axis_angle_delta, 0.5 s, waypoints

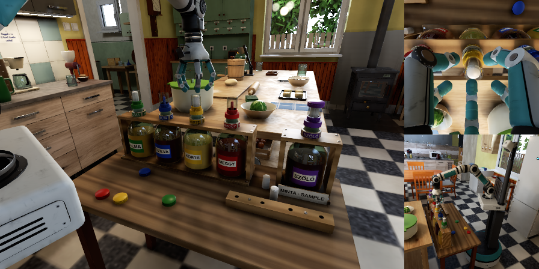R 664 180 337, -4 -3 -100, 55 83 -4, 44, tips 0 -41 146, 39 -13 146, 24 33 147, -5 7 147, -39 -12 146. Base. Camera 117 -390 491, 65 65 -40, 69 -72 -3

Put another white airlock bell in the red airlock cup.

position: -3.3 -7.5 2.0; rotation: 0.12 -0.10 0.99 5.9; gripper: 4.9; thumb: 0.0 0.8 0.0; index: -0.8 0.2 0.0; middle: -0.5 -0.7 0.0; ring: -1.4 1.8 0.0; little: 0.9 0.2 0.0
base: 0.0 0.0 0.0
